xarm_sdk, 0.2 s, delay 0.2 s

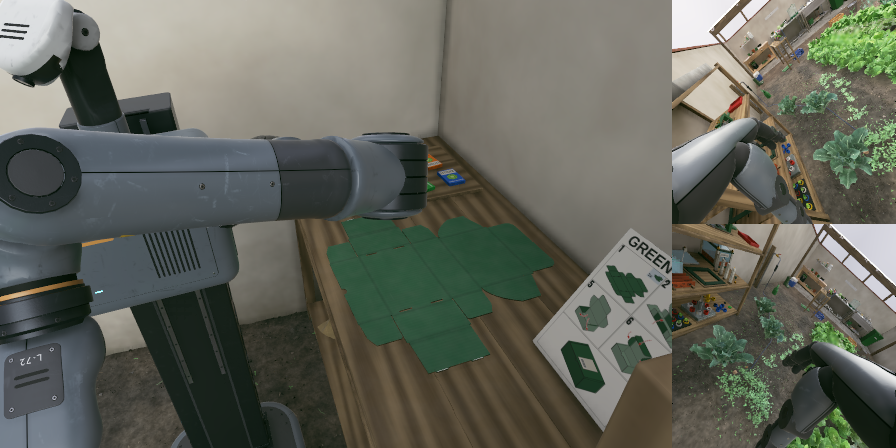R 355 -493 1177, 0 0 -100, 100 0 0, 96, tips 17 -13 122, 29 106 123, 6 107 125, -18 107 121. L 543 -10 1260, 0 0 -100, -100 0 0, 96, tips 17 13 122, 29 -106 123, 6 -107 125, -18 -107 121. Base. Camera 765 146 1613, -79 22 -57, 30 95 -6
right.set_servo_cartesian([354.8, -493.1, 1176.7, -180.0, -0.1, 90.0])
right.set_gripper_position(850)
right.move_thumb(16.8, -12.7, 121.9)
right.move_index(29.1, 106.0, 123.5)
right.move_middle(5.6, 107.0, 124.6)
right.move_ring(-18.0, 106.8, 121.1)
left.set_servo_cartesian([543.1, -9.7, 1260.2, 179.9, 0.1, -90.0])
left.set_gripper_position(850)
left.move_thumb(16.8, 12.6, 122.0)
left.move_index(29.1, -106.0, 123.5)
left.move_middle(5.6, -106.9, 124.6)
left.move_ring(-18.0, -107.0, 121.0)
base.move(0.0, 0.0, 0.0)

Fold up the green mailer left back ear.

right.set_servo_cartesian([354.5, -492.0, 1177.5, -180.0, 0.0, 90.0])
left.set_servo_cartesian([541.9, -8.2, 1261.0, 180.0, 0.0, -90.0])
base.move(0.2, 0.0, 7.8)
